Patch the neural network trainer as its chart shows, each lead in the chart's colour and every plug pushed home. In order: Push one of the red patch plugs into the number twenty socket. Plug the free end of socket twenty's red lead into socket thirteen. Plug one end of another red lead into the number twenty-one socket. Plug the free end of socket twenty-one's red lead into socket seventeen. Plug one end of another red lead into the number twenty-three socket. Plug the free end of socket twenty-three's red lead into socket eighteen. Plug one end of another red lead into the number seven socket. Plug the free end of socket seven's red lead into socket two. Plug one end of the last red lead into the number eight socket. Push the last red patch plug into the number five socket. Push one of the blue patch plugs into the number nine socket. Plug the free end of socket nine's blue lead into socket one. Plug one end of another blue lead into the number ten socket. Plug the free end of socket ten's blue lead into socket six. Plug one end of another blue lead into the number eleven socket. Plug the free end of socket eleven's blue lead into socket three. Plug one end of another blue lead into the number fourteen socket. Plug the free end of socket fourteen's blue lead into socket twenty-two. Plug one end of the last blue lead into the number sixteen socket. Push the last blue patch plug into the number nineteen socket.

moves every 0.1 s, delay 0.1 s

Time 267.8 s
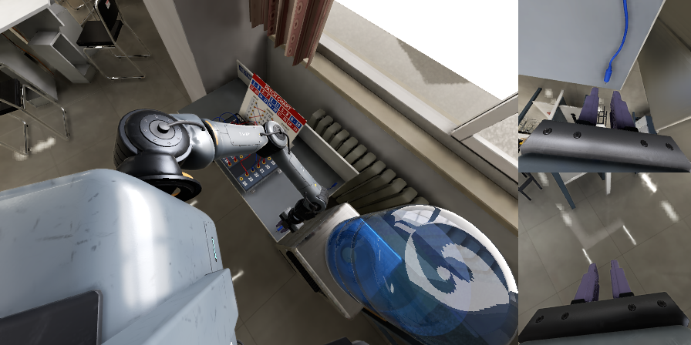C569 R392730212449586492472493596024e482648166 L527720260463589472560500420023e510617322 E574569

L502516501497500504500
L502517501497500504500
L503515501497500504500
L502512501498500503500
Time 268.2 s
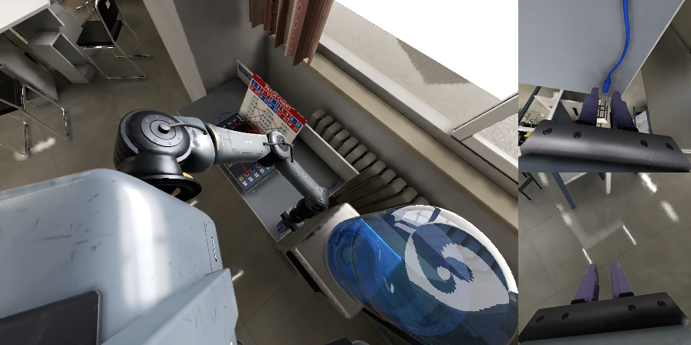C569 R392730212449586491472493596024e482648166 L528727260457584468560500420023e512620315 E574569

L501508500
L500506500
L500504500
L500502500
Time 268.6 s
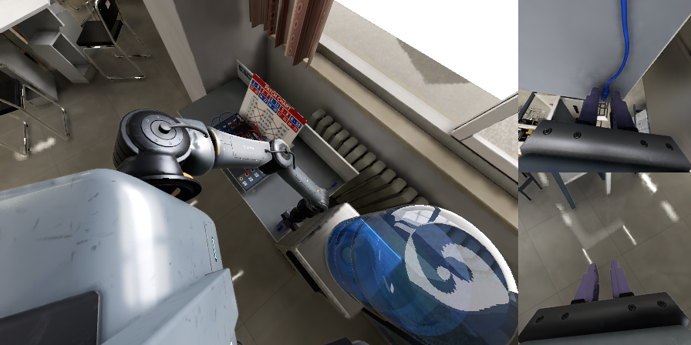C569 R392730212449586491472493596024e482648166 L529730261455583467560500420023e514621308 E574569

hold
hold
L499500500500500500476
hold
L500500500
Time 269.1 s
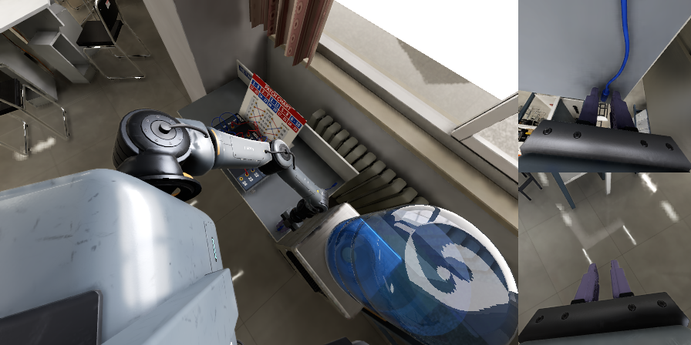C569 R392730212449586492472493596024e482648166 L528731260455583467559500420023e513621308 E574569

hold
hold
hold
hold
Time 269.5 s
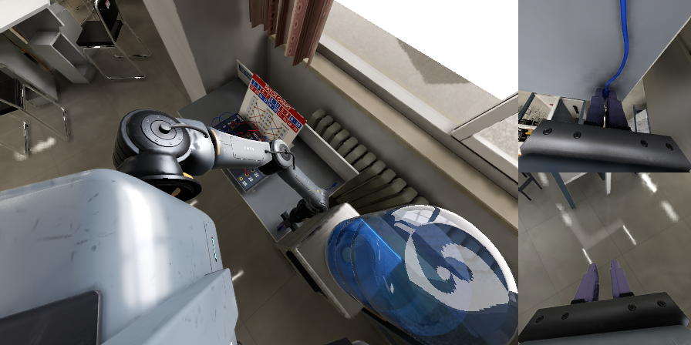C569 R392730212449586491472493596024e482648166 L529731260455583467559500420010e513621308 E574569

hold
L499496503
L497490506499501500500
L495482511498501499500
L492475515498501498500
